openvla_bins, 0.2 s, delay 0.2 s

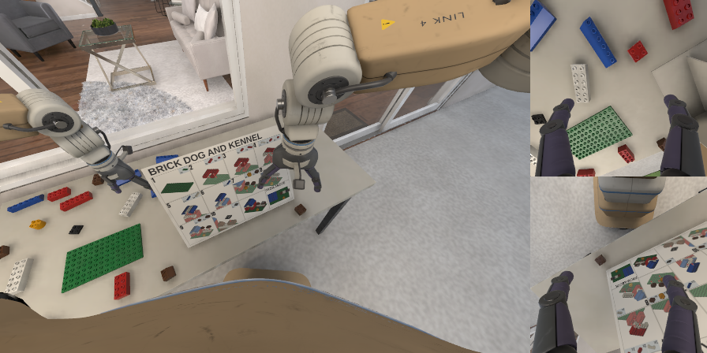R 61 25 458, 0 58 81, -100 -5 4, 126, tips 0 -74 146, 0 74 147. L -427 51 597, 0 58 81, 100 5 -4, 126, tips 0 75 146, 0 -74 147. Base. Head 4 54. Camera 631, 0 -58 -81

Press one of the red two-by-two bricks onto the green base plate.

129 128 128 128 128 128 255 128 128 128 128 128 128 129 128 127 128 128 128 255 128 128 128 128 128 128 142 110 126 128 128
